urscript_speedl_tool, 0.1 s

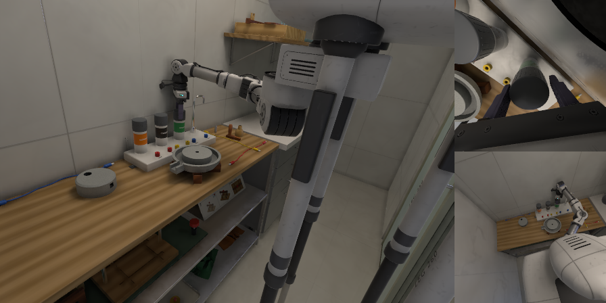R -204 357 1144, 0 100 0, -32 0 95, 69. Base. Camera 1325, 4 43 90, 100 -10 0

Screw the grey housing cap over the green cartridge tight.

speedl(in_tool([0.000, 0.001, 0.000, 0.05, 0.03, -1.75]), a=5)
rq_move(187)
set_base([0.000, 0.000, 0.00])
